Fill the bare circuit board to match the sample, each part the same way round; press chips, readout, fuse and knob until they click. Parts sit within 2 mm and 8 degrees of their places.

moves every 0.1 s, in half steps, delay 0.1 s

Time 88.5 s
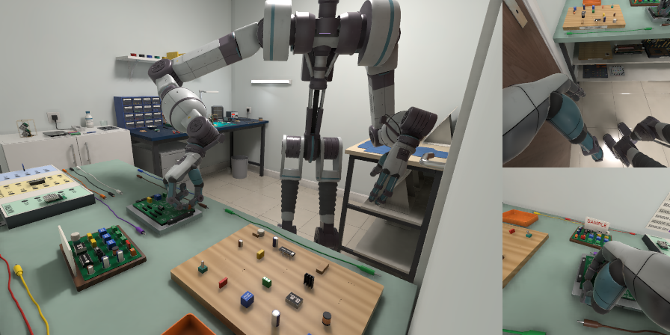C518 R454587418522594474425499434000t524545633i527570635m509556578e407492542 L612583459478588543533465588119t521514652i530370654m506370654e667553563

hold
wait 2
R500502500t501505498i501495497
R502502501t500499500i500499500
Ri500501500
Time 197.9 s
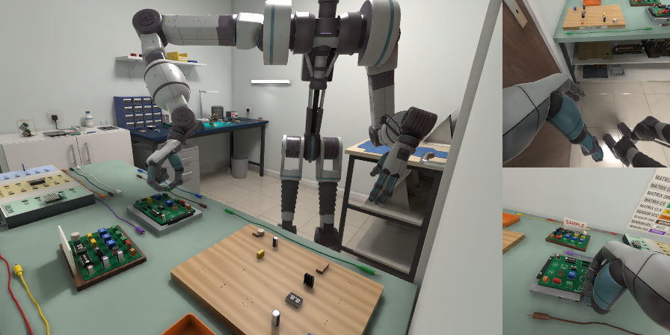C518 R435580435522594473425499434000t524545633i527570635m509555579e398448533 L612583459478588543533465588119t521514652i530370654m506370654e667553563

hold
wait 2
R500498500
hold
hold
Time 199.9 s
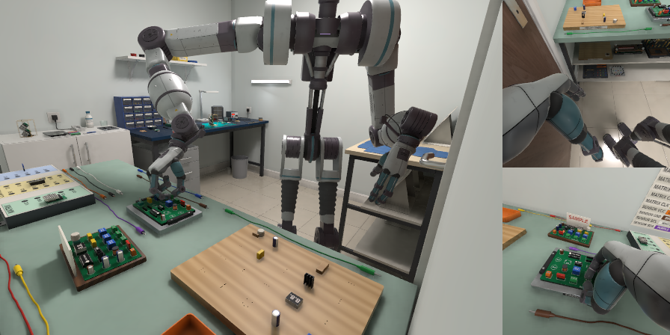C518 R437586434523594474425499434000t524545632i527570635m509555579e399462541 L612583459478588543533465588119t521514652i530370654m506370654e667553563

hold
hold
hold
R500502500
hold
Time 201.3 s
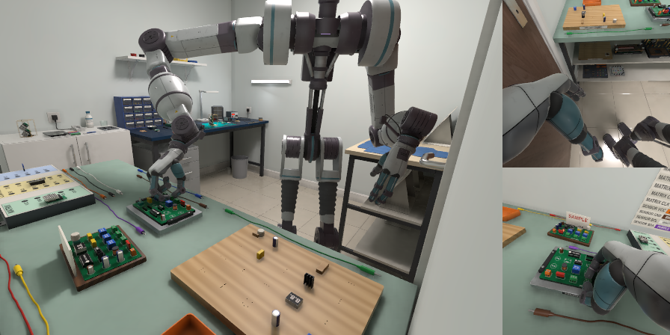C518 R436587434523594474425499434000t524544633i527571636m509555579e400464542 L612583459478588543533465588119t521514652i530370654m506370654e667553563

hold
R500498500t500499500i500501500
R500494500t500501500
R500482500
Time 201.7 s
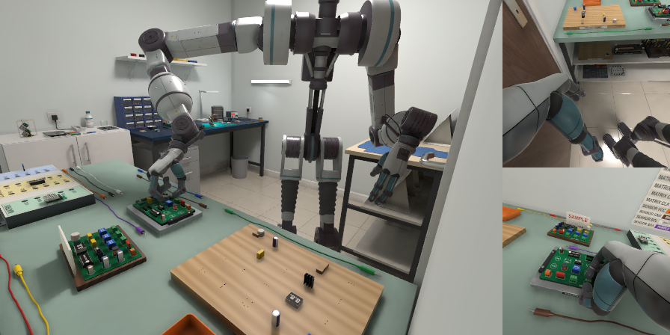C518 R436587434523594473425499434003t524541633i527574636m509555579e400463541 L612583459478588543533465588119t521514652i530370654m506370654e667553563

R503472499t500499500i500502500m500499505
R508462495500502500500t500498500i499503499m500498509
R517462489500506500500m500498509
R532470478500510500500m499500508
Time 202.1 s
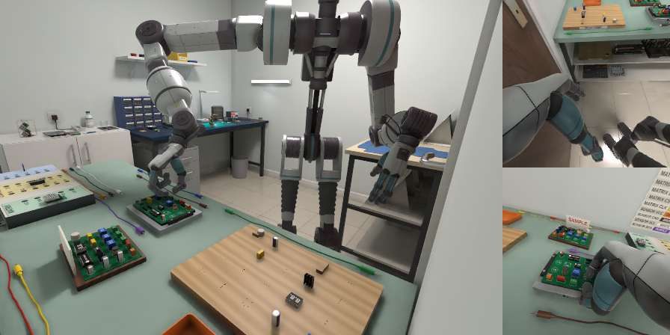C518 R438581433522594473424499434004t524541633i526576635m509553586e399455537 L612583459478588543533465588119t521514652i530370654m506370654e667553563

R549482468500514500500
R562492462500516500500m500501503
R568496458500516500500m500501502
R572500453499516502500
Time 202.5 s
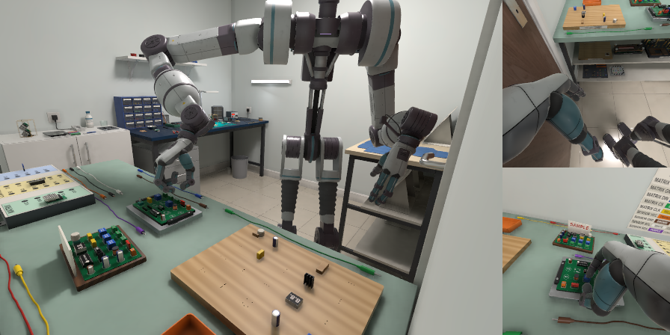C518 R447577427520594471418499442005t524540633i526577635m508554592e404482546 L612583459478588543533465588119t521514652i530370654m506370654e667553563

R576500448499518502500
R586500443499520502500e575664463
R592500439497522501500e588658440
R600500436499524502500e600652421
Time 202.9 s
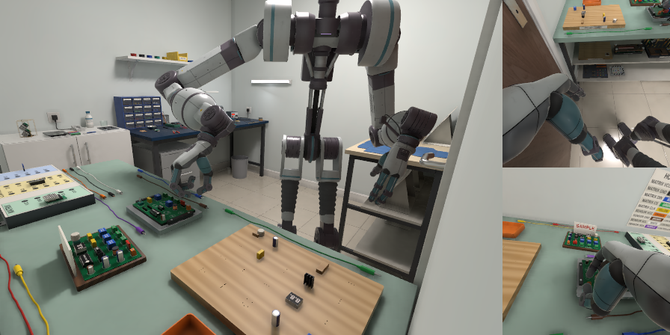C518 R463577416515594469411499454006t524540633i526577635m508554593e419516540 L612583459478588543533465588119t521514652i530370654m506370654e667553563

R606502432500526500500e614642405
R612500428499528502500e626628392
R615500425499528502500e633610384
R615500425499528502500e637590379
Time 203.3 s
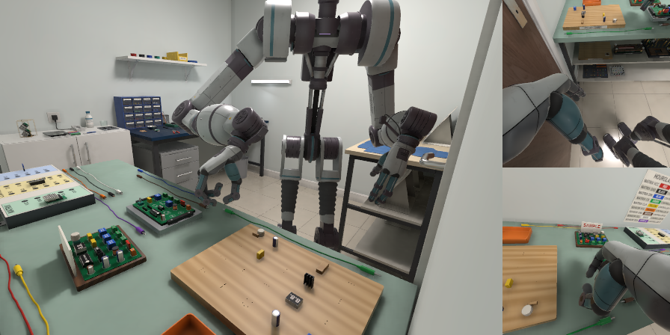C518 R485577402509594466404499471006t524540633i526577635m508554593e443542519 L612583459478588543533465588119t521514652i530370654m506370654e667553563

R615502425499528502500e636570381
R603502433499526502500e625548394
R586502443501522503500
R563510460501516503500
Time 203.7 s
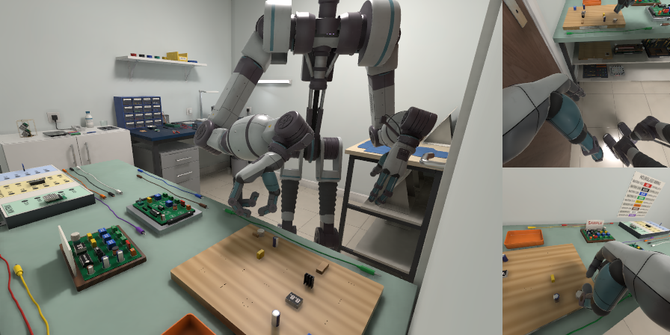C518 R506577387502594465401498490006t524540633i526577635m508554593e469553497 L612583459478588543533465588119t521514652i530370654m506370654e667553563

R543518472500512500500
R524522483498508499500
R512520492498506499500
R503514497
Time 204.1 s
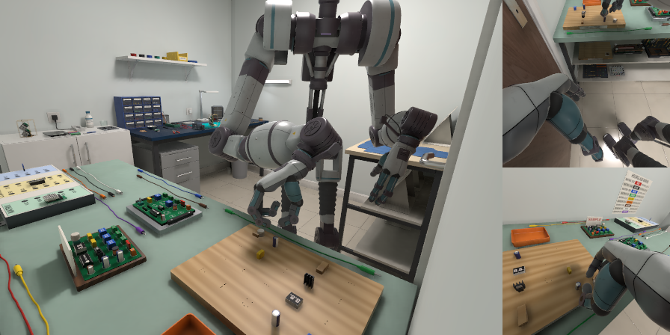C518 R514581382498594465400498498006t524540633i526577635m508554593e478555492 L612583459478588543533465588119t521514652i530370654m506370654e667553563

hold
R500500500
hold
hold
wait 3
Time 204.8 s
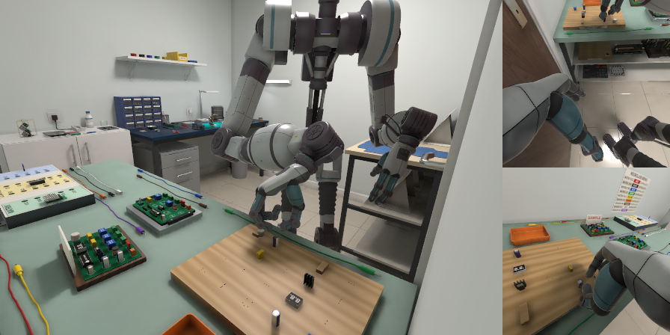C518 R515582382498594465400498499006t524540633i526577635m508554593e479555492 L612583459478588543533465588119t521514652i530370654m506370654e667553563

hold
R499504487
R497506475502500501500e502492479
R495506474
R496506483
R498514493
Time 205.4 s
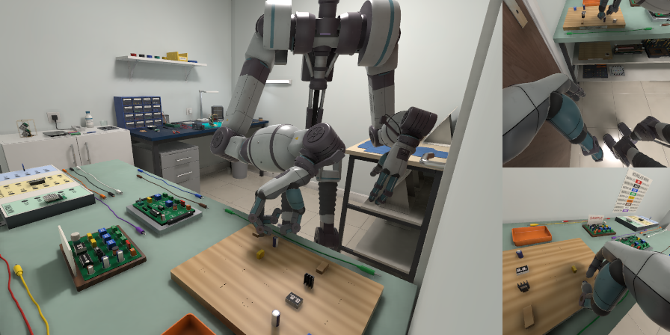C518 R514583377498594466400497499006t524540633i526577635m508554593e479554489 L612583459478588543533465588119t521514652i530370654m506370654e667553563

R501516498
R502514501
R500512500t500501500i500499500
R500510500t500505500i500496500
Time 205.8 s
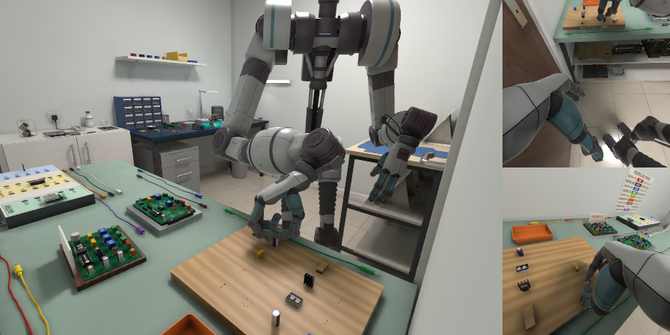C518 R514586377498594466400497499006t524540633i526577635m508554593e480555490 L612583459478588543533465588119t521514652i530370654m506370654e667553563

hold
R500502500i500496500
Rt500499500i500499500
Rt501503498i501495498m500500497
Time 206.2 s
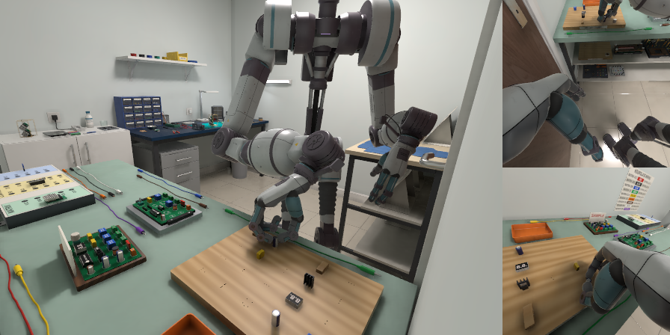C518 R514587377498594465400497499000t524544633i527574635m508554593e480555490 L612583459478588543533465588119t521514652i530370654m506370654e667553563

Rt501508496i501492496m500499496
Rt502510495i502491495m500500496
Rt501510496i502491496m500500496
Rm500500496
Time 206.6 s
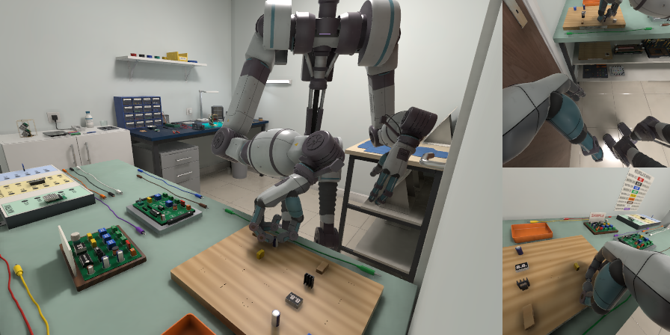C518 R514587377498594465400497499000t524544632i527572635m508554588e480555490 L612583459478588543533465588119t521514652i530370654m506370654e667553563

Rm500500496
Rm500500496
hold
Rm500500496
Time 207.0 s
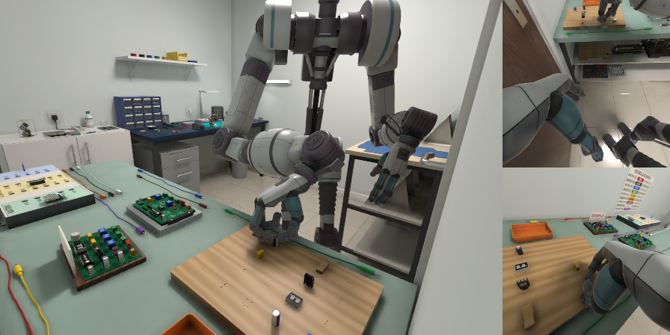C518 R514587377498594465400497499000t524544632i528572635m508554583e480555490 L612583459478588543533465588119t521514652i530370654m506370654e667553563

hold
R500502500
Rm500501498
hold
hold
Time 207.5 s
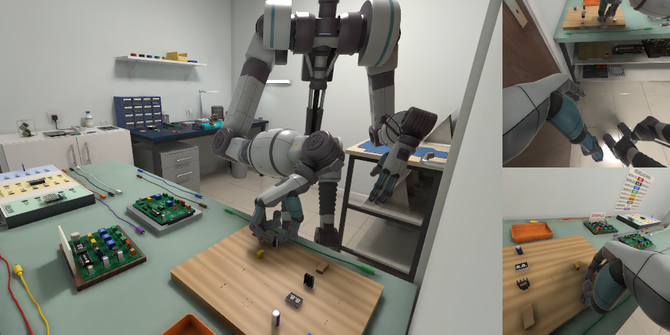C518 R514587377498594465400497499000t524544632i528572635m508555579e480555490 L612583459478588543533465588119t521514652i530370654m506370654e667553563

R500498500
R500496500
R500490500
R498484499
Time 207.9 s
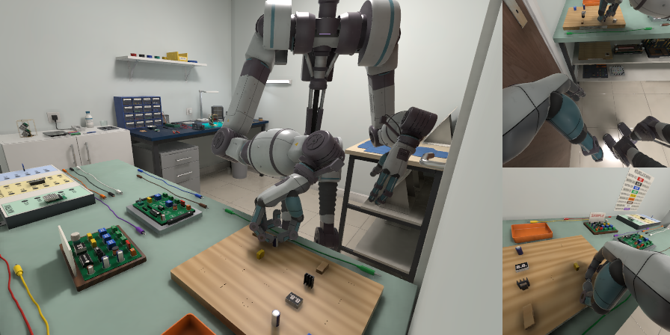C518 R514587377498594465400498499000t524544633i528572635m508555578e480555490 L612583459478588543533465588119t521514652i530370654m506370654e667553563

R498470499
R494460504e487492490
R474454518
R446458533
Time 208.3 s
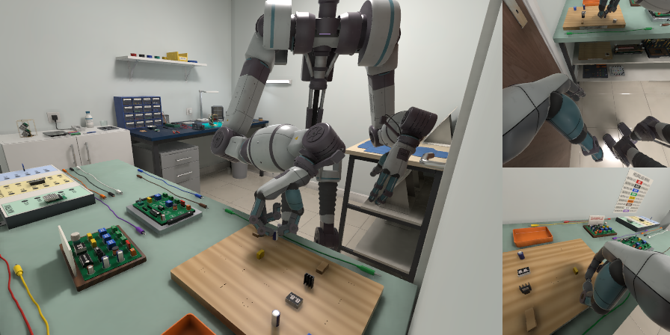C518 R513580378498594465400497499000t524544633i528572635m508555578e477554489 L612583459478588543533465588119t521514652i530370654m506370654e667553563

R418474552500502500500e432490553
R400490564e418486573
R388500572e410480587
R389500571e411474592
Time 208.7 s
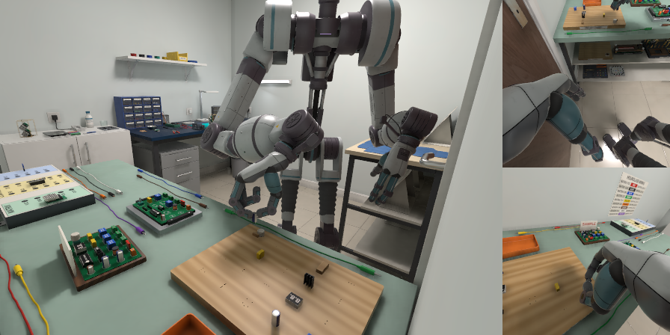C518 R496576389498594465400497499000t524544633i528572635m508555578e461551503 L612583459478588543533465588119t521514652i530370654m506370654e667553563

R389500571500502500500e414468593
R389502571e418460595
R389500571502502501500e420452595
R391500569502502501500e423446592
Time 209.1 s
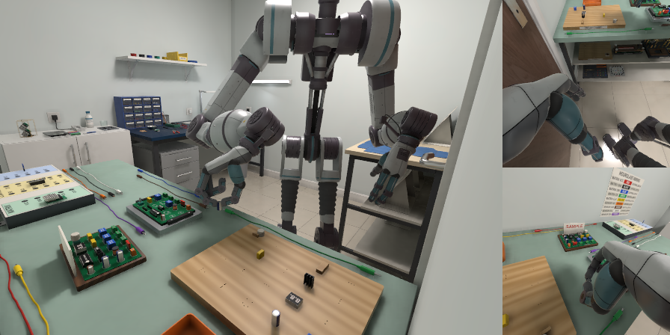C518 R473575403498594465400498500000t524544632i528572635m508555578e444543523 L612583459478588543533466588119t521514652i530370654m506370654e667553563

R405502562e434448582
R422504551500502500500e448452568
R443502536t503510496e463462550
R458506526e475472536
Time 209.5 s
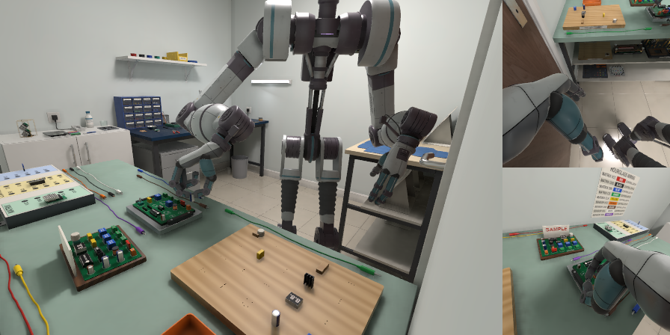C518 R455576415498594465400498501000t524544633i528572635m508555578e433533537 L612583459478588543533466588119t521514652i530370654m506370654e667553563

R474512518502502501500e487484523
R484510509
R495506502
R499506504
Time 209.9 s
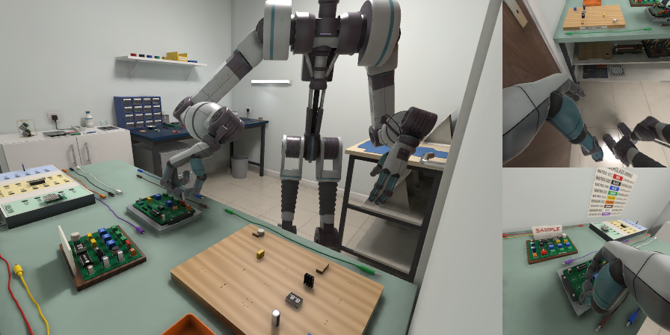C518 R450577418497594465400498502000t525545633i528572635m508555578e431531541 L612582459478588543533466588119t521514652i530370654m506370654e667553563

hold
hold
hold
hold
hold
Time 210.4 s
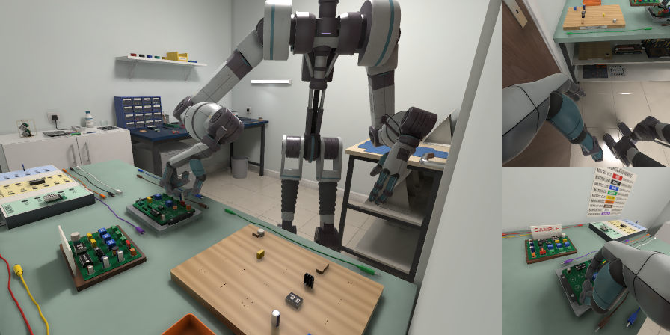C518 R450578418497594466400497502000t525545633i528572635m508555578e431531541 L612583459478588543533465588119t521514652i530370654m506370654e667553563

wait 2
R499500487
R498502473
R498510473
R498518484
R498522493
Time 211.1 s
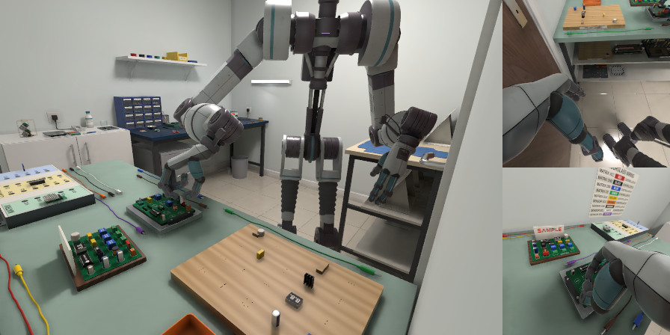C518 R449579414497594466400498502000t525545633i528572635m508555578e433533537 L612583459478588543533465588119t521514652i530370654m506370654e667553563

R498520495
R500518496
R501514498
R500510500
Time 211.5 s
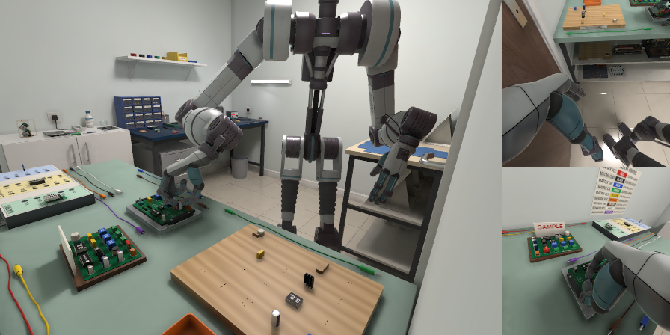C518 R449583413497594466400498502000t525545633i528572635m508555578e434534537 L612583459478588543533465588119t521514652i530370654m506370654e667553563

R500508500
R500506500e496496500
R500504500
hold
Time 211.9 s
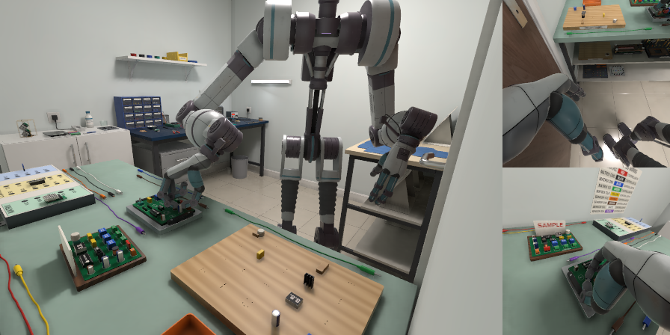C518 R449584413497594465400497502000t525545633i528572635m508555578e434534537 L612583459478588543533465588119t521514652i530370654m506370654e667553563

R500504500
hold
hold
R499504502
R497502501
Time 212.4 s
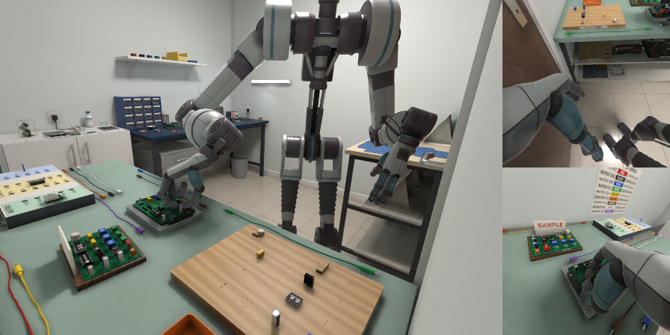C518 R449584413497594466400497502000t525545633i528572635m508555578e434534537 L612583459478588543533465588119t521514652i530370654m506370654e667553563

hold
R499502497
hold
R501502496
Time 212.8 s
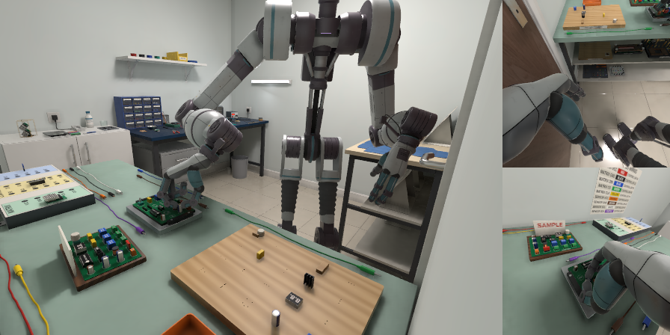C518 R449584413497594466400497502000t525545633i528572635m508555578e434534537 L612583459478588543533465588119t521514652i530370654m506370654e667553563

R503502499
hold
R504502501
hold
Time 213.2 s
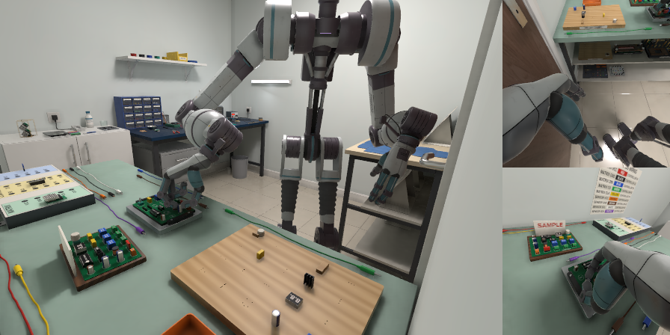C518 R449584413497594466400497502000t525545633i528572635m508555578e434534537 L612583459478588543533465588119t521514652i530370654m506370654e667553563

R501504503
hold
R497504501
hold
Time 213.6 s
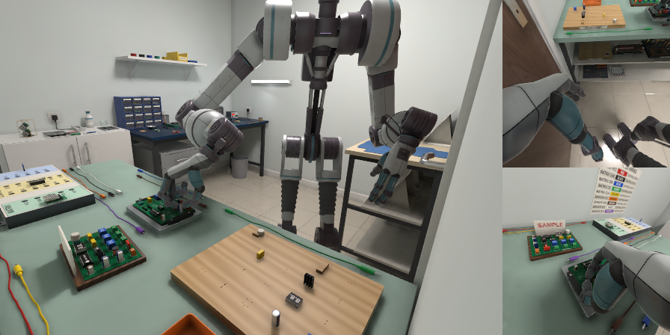C518 R449584413497594465400497502000t525545633i528572635m508555578e434534538 L612583459478588543533465588119t521514652i530370654m506370654e667553563

hold
R498506499
hold
hold
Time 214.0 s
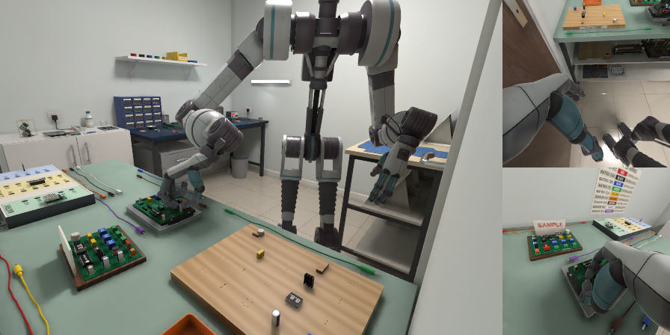C518 R449584413497594465400497502000t525545633i528572635m508555578e434534537 L612583459478588543533465588119t521514652i530370654m506370654e667553563

R499504497
R500504496
hold
R503502499
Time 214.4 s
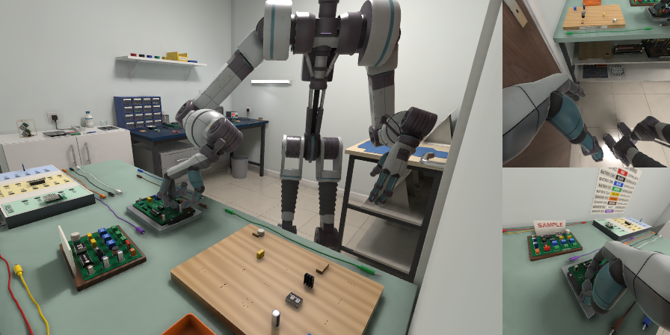C518 R449584413497594466400497502000t525545633i528572635m508555578e434534537 L612583459478588543533465588119t521514652i530370654m506370654e667553563

R504502501
R503504503t501509496i501490495
R500504504
R499504504
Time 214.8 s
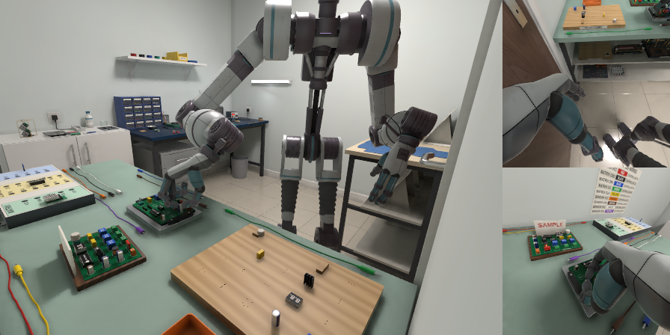C518 R449584413497594465400497502000t525545633i527572635m508555578e434534537 L612583459478588543533465588119t521514652i530370654m506370654e667553563

R495504502
hold
R496504499
R497504497
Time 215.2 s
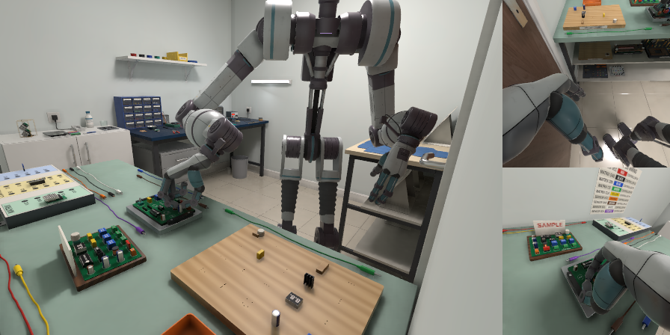C518 R449584413497594465400497502000t526544633i527572635m508555578e434534538 L612583459478588543533465588119t521514652i530370654m506370654e667553563

R498504495
R500504496
R501506498
R501506503
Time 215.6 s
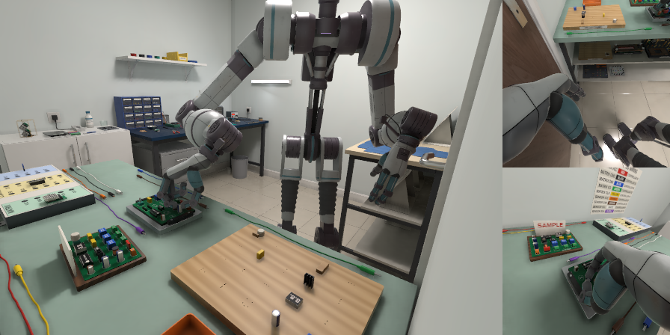C518 R449584413497594466400497502000t526544633i527572635m508555578e434534537 L612583459478588543533465588119t521514652i530370654m506370654e667553563

hold
hold
hold
R504504501
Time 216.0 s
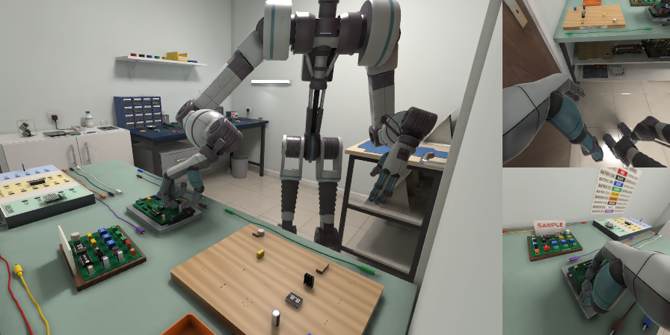C518 R449584413497594465400497502000t526544633i527572635m508555578e434534538 L612583459478588543533465588119t521514652i530370654m506370654e667553563

R506504502
R506504502
R500504504
R497502503
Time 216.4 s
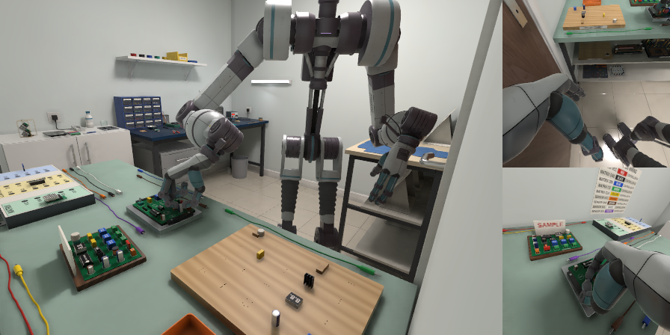C518 R450584413497594466400497502000t526544633i527572635m508555578e434534538 L612583459478588543533465588119t521514652i530370654m506370654e667553563

R493502502
R494504498
R495504496
R498504493
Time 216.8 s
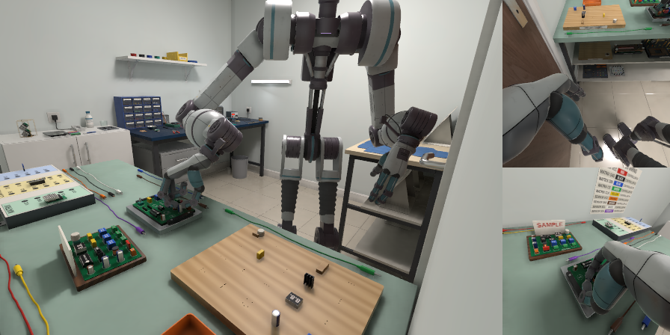C518 R449584413497594466400498502000t525544633i527572635m508555578e434534538 L612583459478588543533466588119t521514652i530370654m506370654e667553563

R500504494
R502504494
R503504497
R504504500
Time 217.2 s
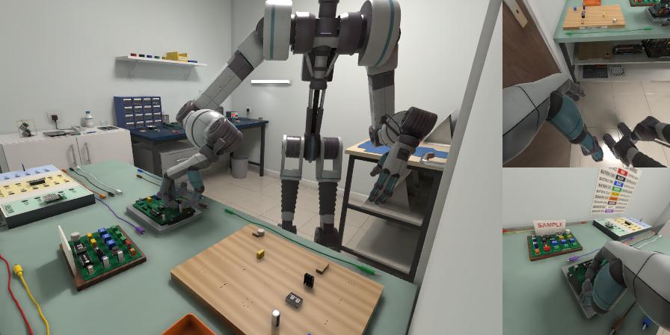C518 R449584413497594466400497502000t525544633i527572635m508555578e435535537 L612583459478588543533466588119t521514652i530370654m506370654e667553563

R505504504e495496502
R500506504
R496506500
hold
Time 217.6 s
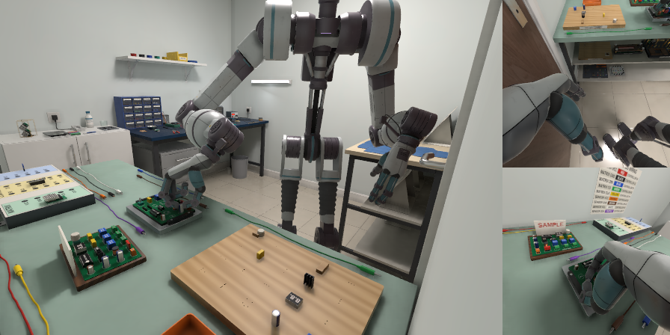C518 R450584413497594465400497502000t525544633i527572635m508555578e434534537 L612583459478588543533465588119t521514652i530370654m506370654e667553563

hold
Rt500510496
hold
hold
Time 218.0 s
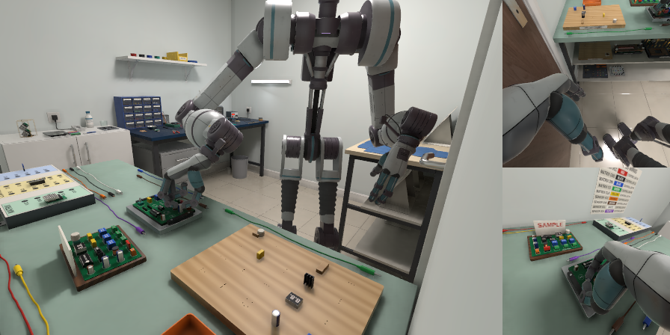C518 R449584413497594465400497502000t525544633i527572635m508555578e434534537 L612583459478588543533465588119t521514652i530370654m506370654e667553563

hold
R498508499
hold
hold
hold
